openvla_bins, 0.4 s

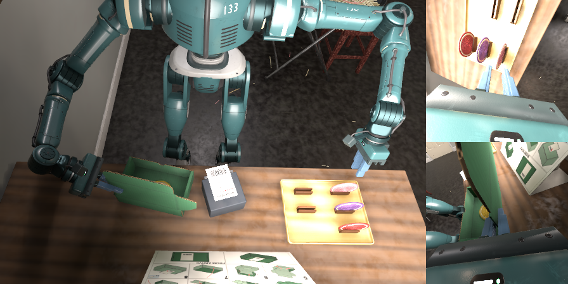R -274 133 828, 77 42 48, -15 85 -50, 7. L 452 85 884, -3 76 65, -3 -65 76, 24. Base. Camera 939, 5 -51 -86

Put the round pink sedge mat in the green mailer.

128 128 128 128 128 128 0 127 152 142 181 131 136 55 128 128 128
